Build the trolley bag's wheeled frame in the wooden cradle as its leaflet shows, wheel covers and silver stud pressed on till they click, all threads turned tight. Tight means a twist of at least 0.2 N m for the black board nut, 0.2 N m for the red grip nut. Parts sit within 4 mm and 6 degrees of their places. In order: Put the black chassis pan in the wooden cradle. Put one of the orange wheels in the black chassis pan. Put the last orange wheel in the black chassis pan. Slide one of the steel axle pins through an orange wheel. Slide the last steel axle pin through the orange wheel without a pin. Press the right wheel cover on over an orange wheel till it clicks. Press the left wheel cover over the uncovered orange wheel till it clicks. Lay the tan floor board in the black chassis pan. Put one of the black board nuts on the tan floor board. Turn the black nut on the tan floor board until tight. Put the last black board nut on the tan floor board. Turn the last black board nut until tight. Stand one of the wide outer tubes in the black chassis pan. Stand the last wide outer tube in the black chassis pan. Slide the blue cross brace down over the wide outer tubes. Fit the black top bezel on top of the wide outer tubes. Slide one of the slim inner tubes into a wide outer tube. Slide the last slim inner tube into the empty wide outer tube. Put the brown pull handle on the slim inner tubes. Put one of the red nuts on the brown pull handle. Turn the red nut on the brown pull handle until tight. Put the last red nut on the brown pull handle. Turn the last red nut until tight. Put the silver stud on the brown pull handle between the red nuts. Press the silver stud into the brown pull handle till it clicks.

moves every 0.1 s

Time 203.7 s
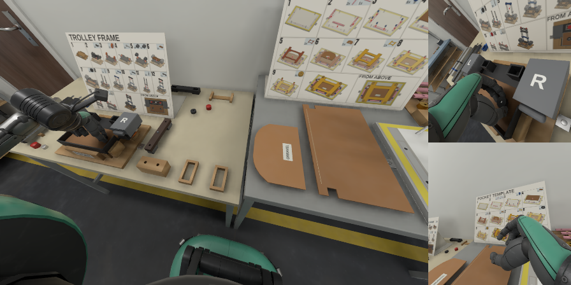C553 R603553298425547546525456586017t515524624i515569626m507543574r490540566l479539560e601585193 L396592329499600500564501423016t516468624i524436625m506439624r491460558l479460552e376555233 E514540

L501501500500515499500t502474490l500499499
L500501501500516499500e502502489
L500501501499516499500t502475490m500510496r500498499l500499499
L501501500499515500500
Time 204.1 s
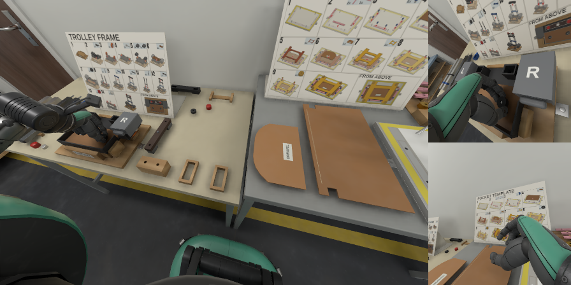C553 R603553298425547546525456586017t515524624i515569626m507543574r490540566l479539560e601585193 L396591329499600500546500411016t515469624i524437625m506439624r490459557l478458551e377556228 E514540

L501501500500515500500
L501501500500515500500
L501501500500515499500
L501501500500513499500t503476491i497514495m500509496r500499499
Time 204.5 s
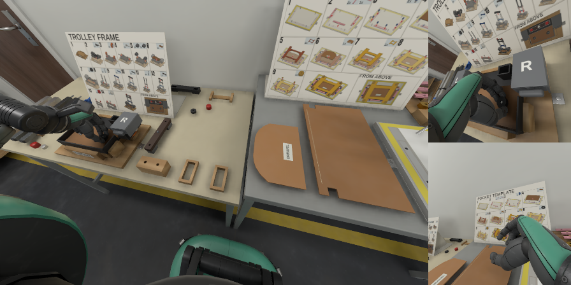C553 R603553298425547546525456586017t515524624i515569626m507543574r490540566l479539560e601585193 L396591329499600500528500404016t515469624i524437625m506438625r490458556l478458551e378558225 E514540

hold
hold
hold
Lt501486496i499508498m500505498
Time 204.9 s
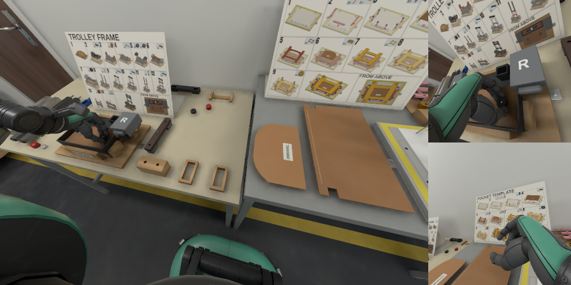C553 R603553298425547546525456586017t515524624i515569626m507543574r490540566l479539560e601585193 L396591329499600500522500402016t515469624i523437625m506438625r490457556l478458551e378558224 E514540

Lt500499500i500501500m500501500
Lt500501500i500499500m500499500
Lt500501500i500498500m500499500
Lt500501500i500498500m500498500
Lt500502500i500497500m500498500
L500501500t500506500i500494500m500494500r500501502l500501501
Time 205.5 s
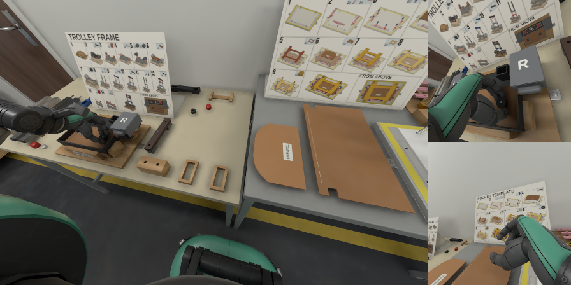C553 R603553298425547546525456586017t515524624i515569626m507543574r490540566l479539560e601585193 L396591329500600500521500402022t515471624i523434625m506435625r490457556l478458551e378558224 E514540

Lt501507500i500493500m500494500r500502506l501502505
Lt501507500i501493500r500501504l500502504
Lr500503504l501502504
L500501500499491500500r500501505l501502503
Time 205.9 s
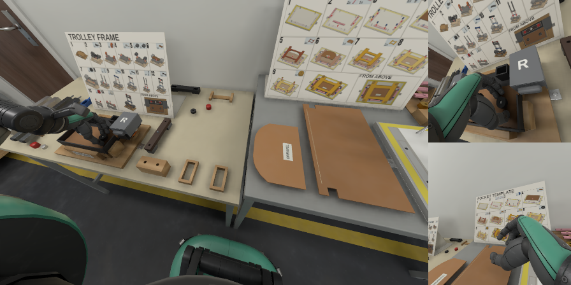C553 R603553298425547546525456586017t515524624i515569626m507543574r490540566l479539560e601585193 L396592329500600500522500402035t515478624i524427625m506430625r490460562l479461556e378558224 E514540

L500501500499472500500r500500505l501501504e495492514
L501501500499456501500t500492499i499502500m500503499r500499503
L500501500500448501500t501483497i499507499m500507498r500499498l500499499
L499501501500456501500t502475493i498511498m499511496
